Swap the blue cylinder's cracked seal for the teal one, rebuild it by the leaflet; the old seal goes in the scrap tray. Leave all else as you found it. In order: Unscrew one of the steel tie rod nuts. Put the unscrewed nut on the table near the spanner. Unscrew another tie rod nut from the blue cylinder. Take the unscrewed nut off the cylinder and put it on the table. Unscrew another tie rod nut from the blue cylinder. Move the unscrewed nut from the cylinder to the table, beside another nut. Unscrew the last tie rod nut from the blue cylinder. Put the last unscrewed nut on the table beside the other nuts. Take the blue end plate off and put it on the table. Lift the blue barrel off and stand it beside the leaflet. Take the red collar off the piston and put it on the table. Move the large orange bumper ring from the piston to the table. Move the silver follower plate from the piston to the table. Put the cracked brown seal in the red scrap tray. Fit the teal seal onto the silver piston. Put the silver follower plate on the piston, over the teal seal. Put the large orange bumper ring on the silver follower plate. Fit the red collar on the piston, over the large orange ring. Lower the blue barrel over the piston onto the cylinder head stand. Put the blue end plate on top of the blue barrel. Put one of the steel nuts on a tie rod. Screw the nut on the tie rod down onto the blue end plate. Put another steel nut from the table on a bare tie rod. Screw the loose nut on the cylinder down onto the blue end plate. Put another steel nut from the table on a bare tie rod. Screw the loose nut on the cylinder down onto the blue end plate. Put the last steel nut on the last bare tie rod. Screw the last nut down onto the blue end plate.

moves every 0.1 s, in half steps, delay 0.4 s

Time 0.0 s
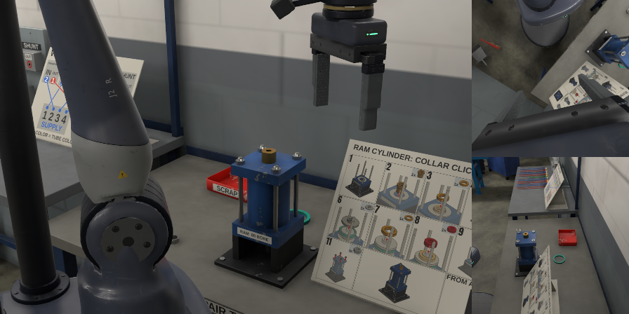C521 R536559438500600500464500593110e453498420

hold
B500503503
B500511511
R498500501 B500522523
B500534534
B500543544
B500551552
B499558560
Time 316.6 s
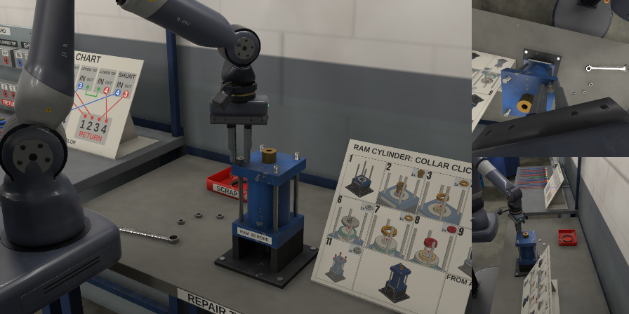C521 R503608523500600500402500521017e435502504

R500500500500606500500
R500500500502606500500
R500500500502608500500
R500500498500606500500
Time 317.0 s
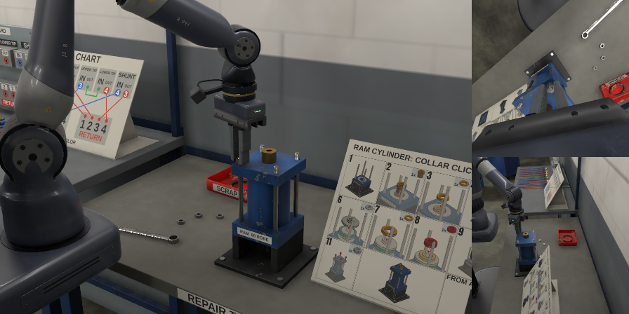C521 R502608523500600500456500590017e435502504

R500500498500608500500
R500500498500606500500
R500500498500606500500
R500500498500608500500
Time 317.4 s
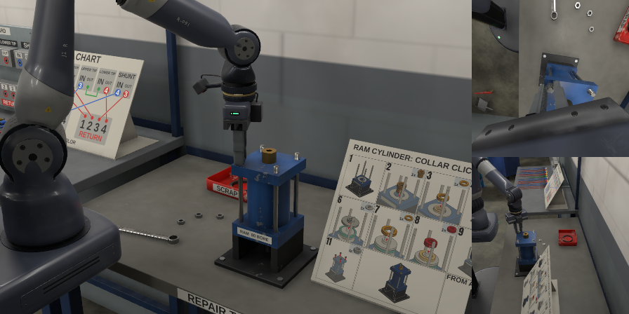C521 R502608523500600500525500597017e435502504

R500500498500606500500
R500500498500608500500
R500500498500608500500
R500500498500606500500
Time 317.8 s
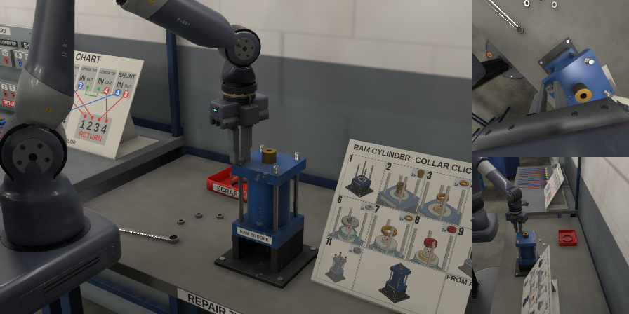C521 R503608523500600500587500549017e435502504

R498500498500608500500
R498500498500608500500
R498498498500582500510
R498498498500540500508
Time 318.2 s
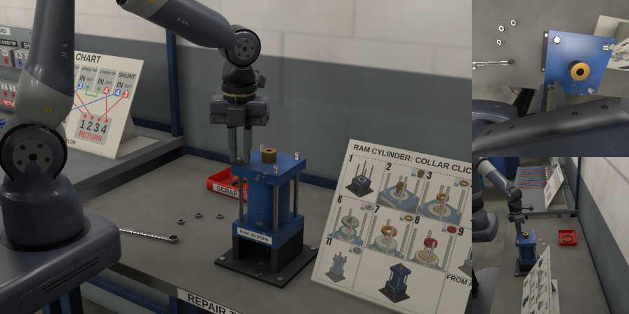C521 R503608523500600500596500472017e435502504

hold
R500500500
R500500500500476500500
R500500500500432500500
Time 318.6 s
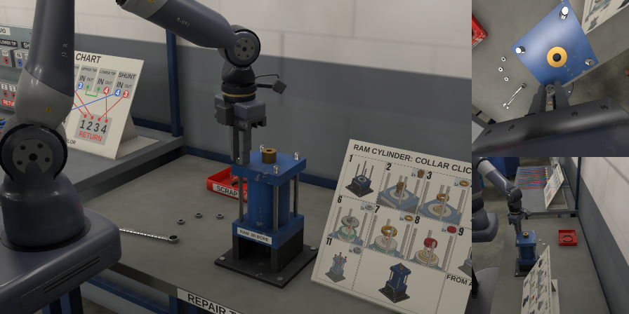C521 R502608523500600500557500418023e435502504

R500500500500402500500
R500500500500394500500
R500500500500394500500
R500498500500394500500
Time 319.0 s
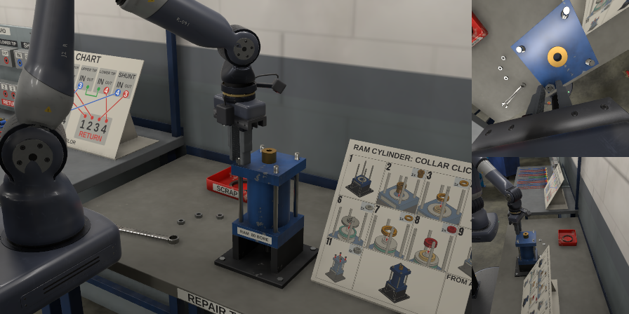C521 R502608523500600500567500426025e435502504

R500498498500394500500
R498500498500394500500
R498500500500392500500
R500500500500392500500
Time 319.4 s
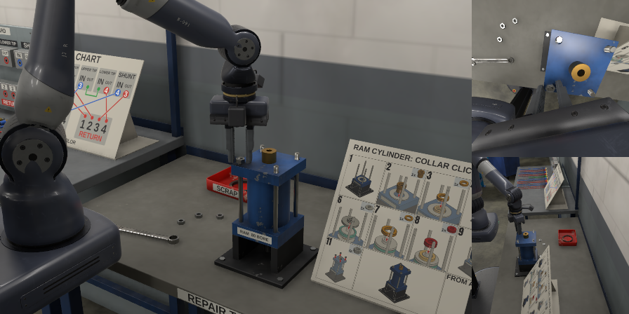C521 R503609523500600500600500495025e435502504

R500500500500394500500
R500500498500394500500
R500498500500394500500
R500498500500392500500
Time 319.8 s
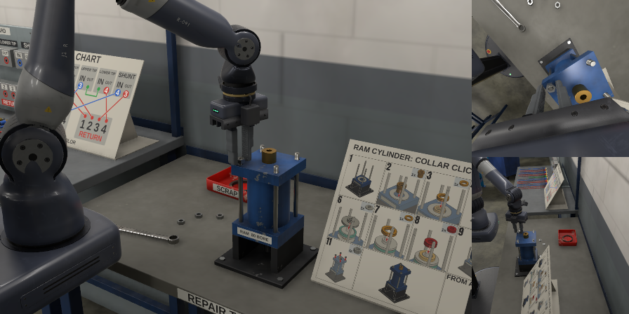C521 R502608523500600500572500569025e435502504

R498500500500392500500
R498500498500394500500
R500500498500392500500
R500500500500392500500
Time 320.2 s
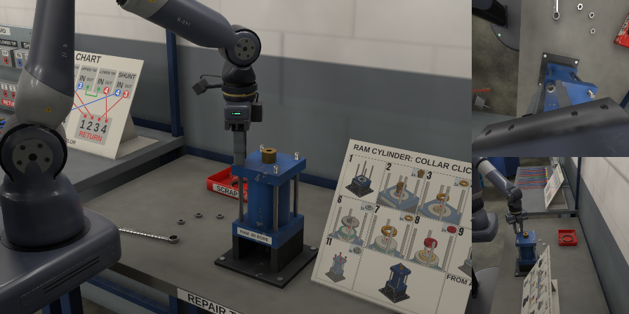C521 R503608523500600500500500600025e435502504

R500500500500394500500
R500498500500392500500
R500498500500394500500
R500500500500394500500
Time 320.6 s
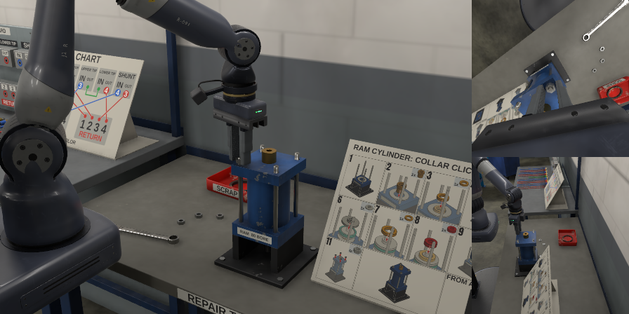C521 R502609523500600500428500570025e435502504

R500500498500394500500
R500500498500394498500
R498500500500394498500
R498498500500394500500
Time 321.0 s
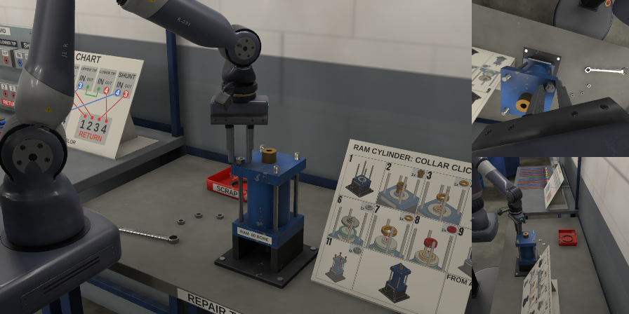C521 R503608523500600500400500496025e435502504

R500498500500416500500
R500500500500460500500
R500500500500490500500
hold
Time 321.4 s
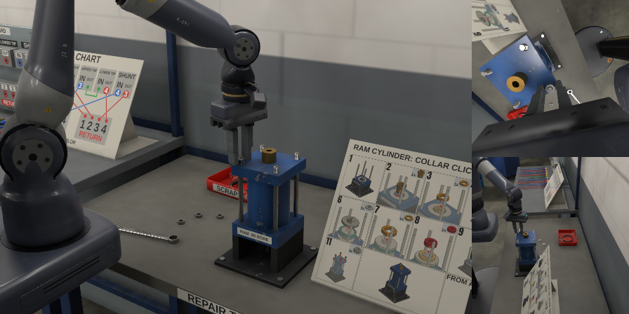C521 R502609523500600500433500426025e435502504

hold
hold
R498500498500500500488
hold
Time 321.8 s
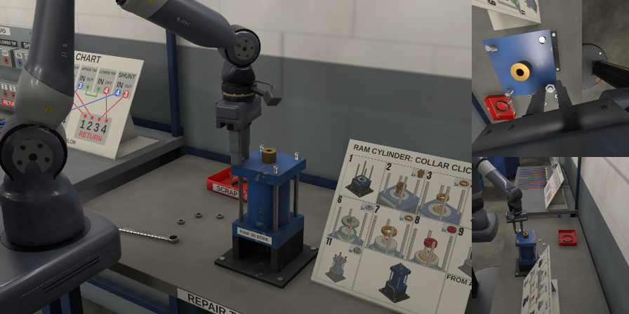C521 R503608523500600500457500410025e435502504

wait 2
R500500498500524500500
R500500498500568500495
R500500498500596500500
R500500498500604500500
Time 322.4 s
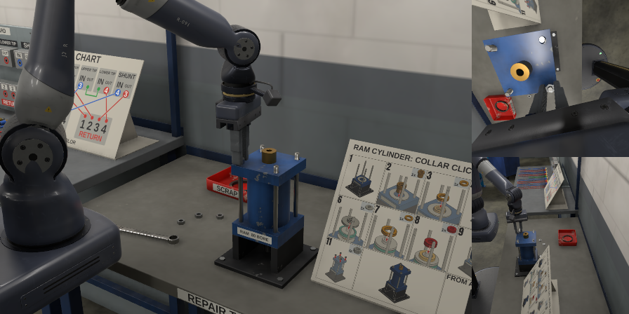C521 R503609523500600500457500410017e435502504

R500500498500606500500
R500500498500608500500
R500500498500608500500
R498500498500606500500
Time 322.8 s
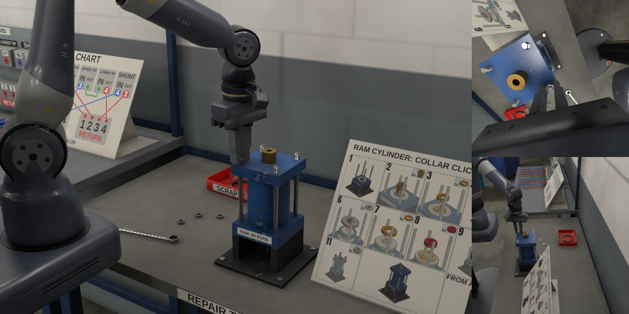C521 R503609523500600500423500436017e435502504

R498500498500606500500
R498500498500608500500
R498500498502608500500
R498500498502606500500
